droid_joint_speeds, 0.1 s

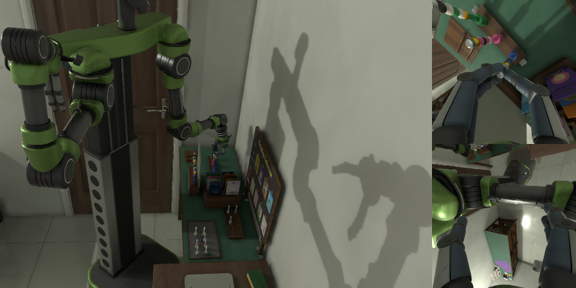R joints 58 78 109 4 108 -3, 188 -404 1703, -23 36 -90, 56 -71 -42, 126, tips 0 -75 146, 12 74 147, -12 74 147. L joints 83 2 81 25 -86 83, 140 603 889, -25 5 -97, 95 -19 -25, 0, tips 0 8 145, 12 -10 146, -12 -10 146. Torso joints 832. Base. Camera 1021 -940 2165, -42 71 -56, 83 55 9

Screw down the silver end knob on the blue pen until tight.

[0.00, 0.00, 0.00, 0.00, 0.00, 0.00, 0.00, 0.000, 0.000, 0.000, 0.000, 0.000, 0.000, 0.000, 0.000, 0.000, -0.01, 0.04, -0.05, -0.52, -0.71, -1.97, 1.00, 0.000, 0.000, 0.000, 0.000, 0.000, 0.000, 0.000, 0.000, 0.000, 0.000, 0.000, 0.000, 0.00]
